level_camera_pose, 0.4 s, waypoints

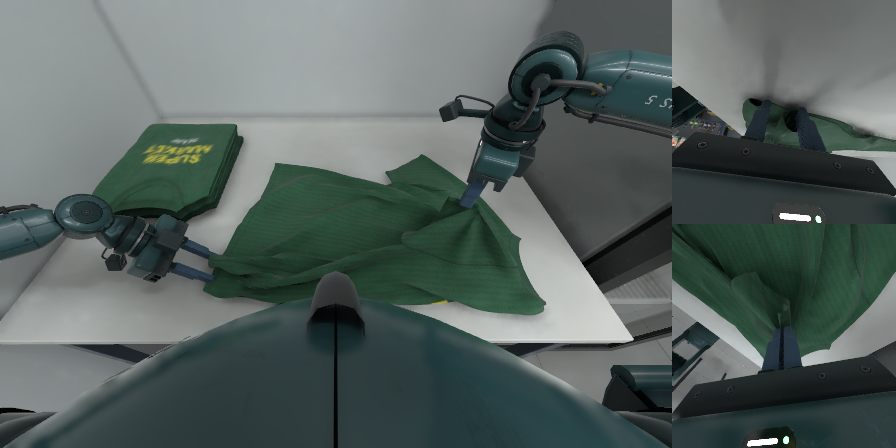R 237 325 311, 0 100 0, 47 0 88, 3. L -262 463 248, 63 78 0, 1 -1 100, 36. Base. Head 0 52. Camera 1279, 0 79 62, 100 0 0
R559581328500600500547500588003 L435616312563578500501499600036 B500500500 E500500

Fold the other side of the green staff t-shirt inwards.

R559581328500600500547500588000 L437613312567574500501499600036
